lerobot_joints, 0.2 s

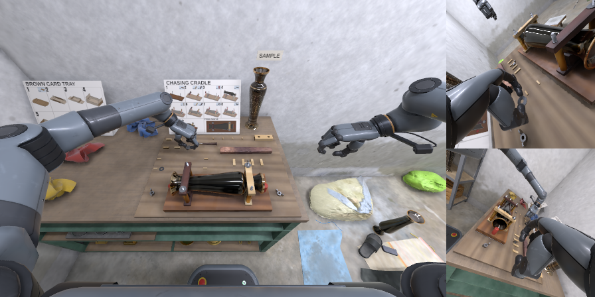R joints 56 107 -62 104 157 -67 -85, 463 -353 221, 5 23 -97, 17 96 24, 17, tips 17 23 107, 26 70 109, 6 44 75, -13 40 66. L joints 72 56 -75 77 126 -65 -73, 607 157 98, -1 -2 -100, 13 99 -2, 7, tips 17 -29 108, 25 -61 109, 6 -44 65, -13 -41 59. Torso joints 627. Base. Head 0 47. Camera 131 0 601, 68 0 -73, 0 -100 0
{"right_j1.pos": 55.8, "right_j2.pos": 107.5, "right_j3.pos": -62.0, "right_j4.pos": 103.6, "right_j5.pos": 157.1, "right_j6.pos": -67.3, "right_j7.pos": -84.7, "right_grip.pos": 18, "right_thumb_x.pos": 17.1, "right_thumb_y.pos": 22.9, "right_thumb_z.pos": 107.2, "right_index_x.pos": 26.1, "right_index_y.pos": 70.2, "right_index_z.pos": 108.8, "right_middle_x.pos": 5.6, "right_middle_y.pos": 43.6, "right_middle_z.pos": 75.2, "right_ring_x.pos": -13.1, "right_ring_y.pos": 40.3, "right_ring_z.pos": 66.5, "left_j1.pos": 71.8, "left_j2.pos": 55.8, "left_j3.pos": -74.6, "left_j4.pos": 77.3, "left_j5.pos": 126.0, "left_j6.pos": -65.4, "left_j7.pos": -73.0, "left_grip.pos": 8, "left_thumb_x.pos": 17.3, "left_thumb_y.pos": -28.6, "left_thumb_z.pos": 107.7, "left_index_x.pos": 25.2, "left_index_y.pos": -60.8, "left_index_z.pos": 109.0, "left_middle_x.pos": 5.6, "left_middle_y.pos": -43.9, "left_middle_z.pos": 65.4, "left_ring_x.pos": -13.4, "left_ring_y.pos": -41.2, "left_ring_z.pos": 58.7, "t1.pos": 627.1, "forward.pos": 0.0, "left.pos": 0.0, "turn_left.pos": 0.0, "pan.pos": 0.1, "tilt.pos": 47.1}

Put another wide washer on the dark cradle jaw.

{"right_j1.pos": 55.8, "right_j2.pos": 107.6, "right_j3.pos": -62.0, "right_j4.pos": 103.7, "right_j5.pos": 157.1, "right_j6.pos": -67.2, "right_j7.pos": -84.7, "right_grip.pos": 18, "right_thumb_x.pos": 17.2, "right_thumb_y.pos": 23.1, "right_thumb_z.pos": 107.6, "right_index_x.pos": 26.2, "right_index_y.pos": 70.2, "right_index_z.pos": 108.7, "right_middle_x.pos": 5.6, "right_middle_y.pos": 43.8, "right_middle_z.pos": 74.5, "right_ring_x.pos": -13.3, "right_ring_y.pos": 40.4, "right_ring_z.pos": 66.4, "left_j1.pos": 74.0, "left_j2.pos": 66.0, "left_j3.pos": -76.3, "left_j4.pos": 94.5, "left_j5.pos": 124.5, "left_j6.pos": -57.5, "left_j7.pos": -58.9, "left_grip.pos": 0, "left_thumb_x.pos": 18.2, "left_thumb_y.pos": -32.6, "left_thumb_z.pos": 105.9, "left_index_x.pos": 25.2, "left_index_y.pos": -56.3, "left_index_z.pos": 106.9, "left_middle_x.pos": 5.6, "left_middle_y.pos": -43.9, "left_middle_z.pos": 65.3, "left_ring_x.pos": -13.2, "left_ring_y.pos": -41.3, "left_ring_z.pos": 58.6, "t1.pos": 627.0, "forward.pos": 0.0, "left.pos": 0.0, "turn_left.pos": 0.0, "pan.pos": 0.1, "tilt.pos": 47.1}
